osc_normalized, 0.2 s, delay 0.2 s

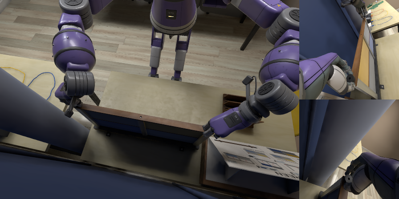R 607 -293 1068, 0 0 -100, -19 -98 0, 17, tips 13 31 124, 24 63 124, 7 63 125, -10 38 59. L 610 230 1068, 1 0 -100, -57 82 -1, 17, tips 16 -32 124, 23 -65 125, 6 -62 124, -10 -38 59. Base. Camera 799 63 1657, -40 -12 -91, -20 98 -4

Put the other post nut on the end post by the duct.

[0.000, 0.000, 0.000, 0.000, 0.000, 0.000, 0.94, -0.010, -0.070, 0.019, 0.009, 0.035, 0.008, 0.001, 0.041, 0.013, 0.000, 0.000, 0.000, 0.002, -0.010, 0.010, 0.004, 0.004, 0.137, 0.94, -0.007, 0.072, 0.022, 0.007, -0.050, 0.015, 0.001, -0.026, 0.010, 0.000, 0.000, 0.000, 0.000, 0.000, 0.000]
